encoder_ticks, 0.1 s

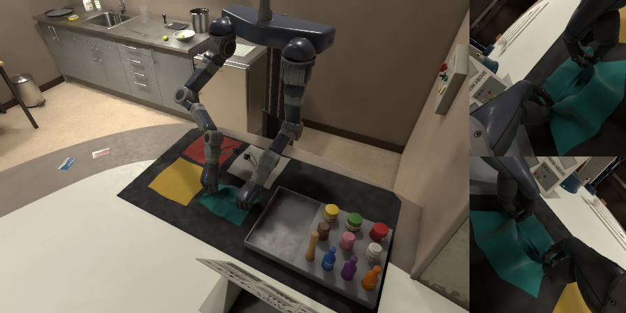R joints 5 49 -88 72 23 -49 47, 484 117 14, 2 2 -100, 82 58 3, 0, tips 18 48 119, 25 59 125, 2 54 123, -10 43 56, -22 42 51. L joints 21 0 -3 98 17 -63 -27, 458 266 14, 3 0 -100, -99 11 -3, 0, tips 17 -58 117, 25 -61 125, 5 -40 118, -10 -43 56, -22 -42 51. Torso joints 790. Base. Camera 1011 797 989, -51 -53 -67, -69 72 -4
2105,2608,1048,2862,2306,1487,2580,0,18,48,119,25,59,125,2,54,123,-10,43,56,-22,42,51,2291,2045,2009,3168,2237,1329,1739,0,17,-58,117,25,-61,125,5,-40,118,-10,-43,56,-22,-42,51,790,0,0,2048

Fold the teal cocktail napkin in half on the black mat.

2108,2609,1048,2863,2310,1479,2577,0,19,66,109,21,42,118,5,42,117,-10,42,56,-22,42,51,2289,2045,2007,3170,2232,1319,1744,0,19,-70,109,21,-44,119,5,-39,117,-10,-43,56,-21,-41,52,790,0,0,2048
